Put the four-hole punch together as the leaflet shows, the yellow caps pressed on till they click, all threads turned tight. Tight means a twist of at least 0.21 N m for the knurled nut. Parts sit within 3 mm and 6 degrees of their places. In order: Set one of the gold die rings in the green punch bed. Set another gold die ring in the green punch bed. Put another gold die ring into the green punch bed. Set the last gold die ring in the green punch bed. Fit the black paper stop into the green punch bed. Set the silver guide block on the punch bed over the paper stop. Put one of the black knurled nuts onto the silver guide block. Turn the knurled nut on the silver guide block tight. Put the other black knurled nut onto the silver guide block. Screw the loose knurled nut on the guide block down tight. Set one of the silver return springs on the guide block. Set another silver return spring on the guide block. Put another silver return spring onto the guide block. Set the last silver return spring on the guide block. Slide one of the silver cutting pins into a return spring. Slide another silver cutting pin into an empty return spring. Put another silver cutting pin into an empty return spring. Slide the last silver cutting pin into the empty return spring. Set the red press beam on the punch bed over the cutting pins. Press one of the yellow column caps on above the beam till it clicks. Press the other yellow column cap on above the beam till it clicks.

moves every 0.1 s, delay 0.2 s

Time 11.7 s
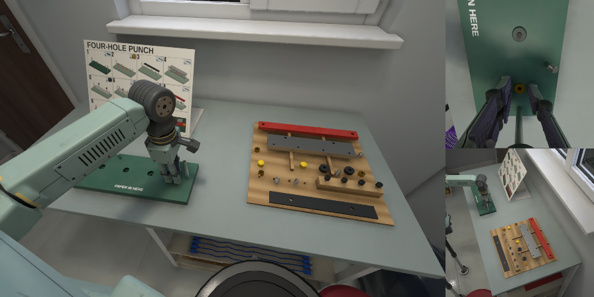C547 R465617329500600500516500599026e419565252

R502463501
R504454502
R509449504
R515449506
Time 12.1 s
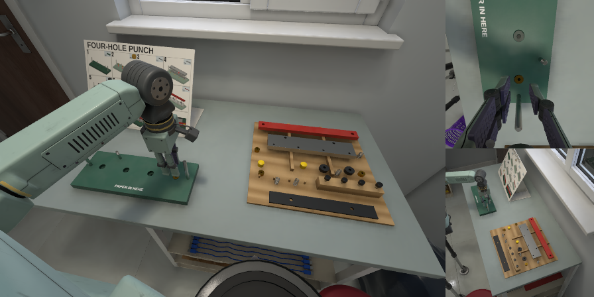C547 R466602330500600501516499599029e421558253

R525459511
R535471516e517473530
R543486520
R547496522e519491544
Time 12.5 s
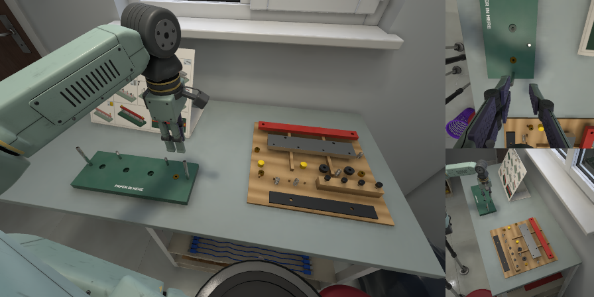C547 R479583335500600500516500599029e427546262

R550500524e520503551
R550501523e523502548
R550503523
R549506523
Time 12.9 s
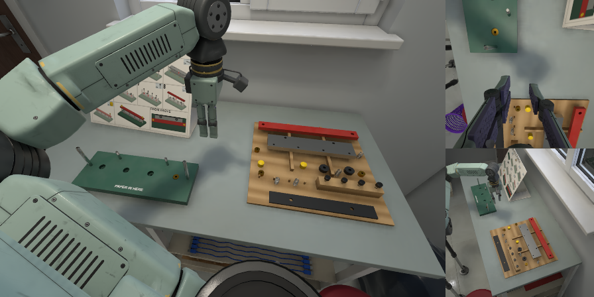C547 R498583344500600500516500599029e436544282

R547513522
R544520520
R539529518
R532538515
